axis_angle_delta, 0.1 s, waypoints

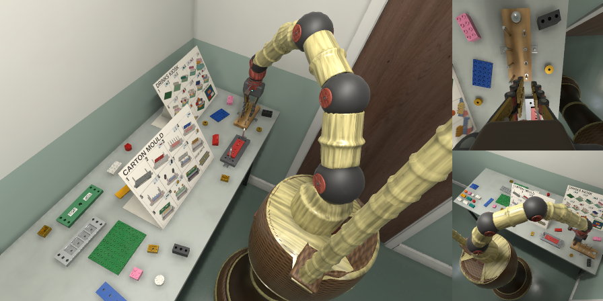R 527 -429 111, -1 1 -100, -99 -16 1, 17. Base. Camera 99 542 993, 31 -58 -75, -81 -58 11

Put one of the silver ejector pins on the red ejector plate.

position: 0.3 -0.8 -2.5; rotation: -1.00 -0.06 -0.06 0.6
base: 0.0 0.0 0.0
